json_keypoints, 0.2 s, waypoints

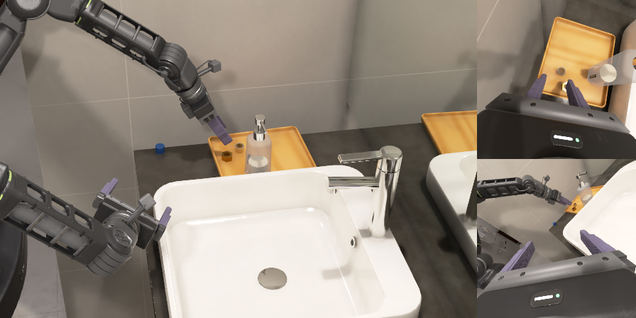R 430 -105 193, 27 89 -36, 83 -40 -40, 110. L 665 267 63, 49 5 -87, 10 -100 0, 48. Camera 383 -1317 1247, 16 77 -62, 98 -18 2
{"right": {"points": [398.2, -212.3, 236.4, 376.4, -78.7, 218.9, 483.7, -131.2, 167.5]}, "left": {"points": [606.2, 260.8, 167.4, 668.2, 232.9, 62.8, 661.4, 300.9, 62.9]}}

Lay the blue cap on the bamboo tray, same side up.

{"right": {"points": [398.3, -212.4, 236.4, 376.6, -78.8, 218.7, 483.9, -131.4, 167.5]}, "left": {"points": [566.8, 268.1, 169.9, 626.6, 240.2, 64.0, 619.8, 308.3, 64.4]}}
